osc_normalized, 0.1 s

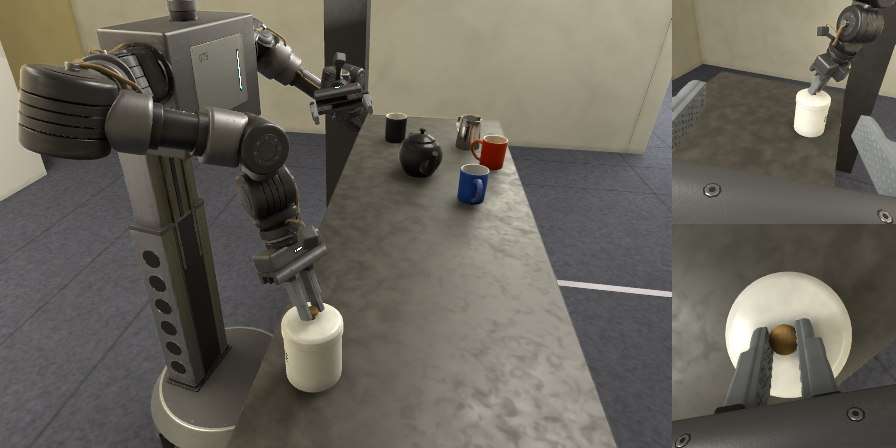R 537 -433 144, 39 -15 -91, -35 -94 0, 19. L 440 -4 335, 44 -90 -7, -89 -42 -17, 110. Camera 778 -965 651, -30 81 -51, 94 35 0

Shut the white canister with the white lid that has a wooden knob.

[-0.001, 0.003, -0.031, 0.000, 0.000, 0.000, 0.88, 0.000, 0.000, 0.000, 0.000, 0.000, 0.000, -1.00]
